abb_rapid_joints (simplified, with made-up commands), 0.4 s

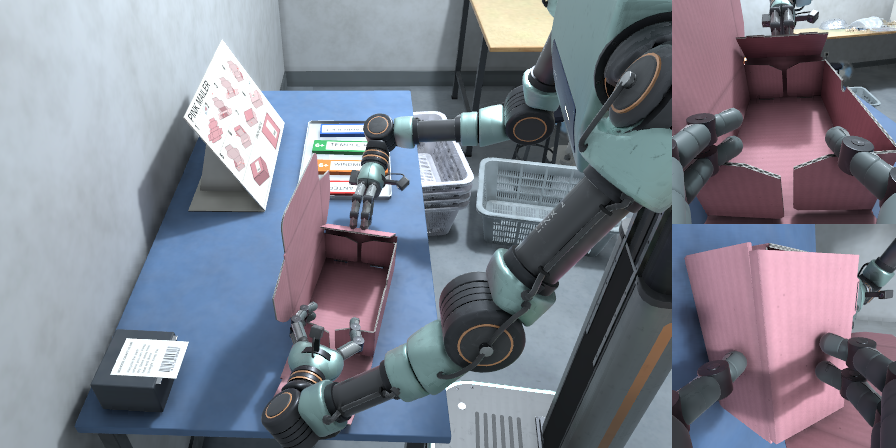R joints 1 11 79 75 -84 -97, 429 -107 97, 7 89 -45, 3 45 89, 52, tips 0 -37 145, 12 34 146, -12 31 146. L joints 24 12 32 86 -98 -42, 449 134 86, -7 -98 -17, -99 9 -10, 62, tips 0 40 146, 12 -38 147, -12 -39 146. Torso joints 828. Base. Camera 312 783 877, 14 -75 -65, -99 -17 -2
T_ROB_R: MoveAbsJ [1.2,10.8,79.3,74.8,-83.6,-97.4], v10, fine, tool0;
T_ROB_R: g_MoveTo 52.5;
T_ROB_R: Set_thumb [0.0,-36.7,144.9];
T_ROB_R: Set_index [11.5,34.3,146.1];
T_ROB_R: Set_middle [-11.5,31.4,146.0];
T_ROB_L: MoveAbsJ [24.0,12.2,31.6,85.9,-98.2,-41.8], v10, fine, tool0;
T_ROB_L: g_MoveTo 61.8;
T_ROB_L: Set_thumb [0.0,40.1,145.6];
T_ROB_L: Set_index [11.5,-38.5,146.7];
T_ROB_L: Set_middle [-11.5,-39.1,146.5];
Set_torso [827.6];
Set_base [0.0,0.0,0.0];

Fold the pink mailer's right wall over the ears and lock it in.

T_ROB_R: MoveAbsJ [0.5,5.5,88.6,56.6,-86.2,-87.7], v200, fine, tool0;
T_ROB_R: g_MoveTo 53.8;
T_ROB_R: Set_thumb [0.0,-35.8,145.9];
T_ROB_R: Set_index [11.5,35.3,147.1];
T_ROB_R: Set_middle [-11.5,35.4,147.0];
T_ROB_L: MoveAbsJ [24.8,12.1,28.9,85.2,-98.0,-42.7], v30, fine, tool0;
T_ROB_L: g_MoveTo 65.7;
T_ROB_L: Set_thumb [0.0,43.4,146.0];
T_ROB_L: Set_index [11.5,-38.8,146.7];
T_ROB_L: Set_middle [-11.5,-41.0,146.6];
